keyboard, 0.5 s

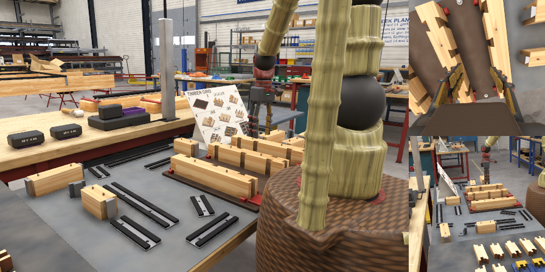R 225 298 1116, 0 100 -1, 81 1 58, 68. Base. Camera 436, 0 27 96, 100 0 0

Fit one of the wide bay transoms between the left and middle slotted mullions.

> d73 r1 w66 e20
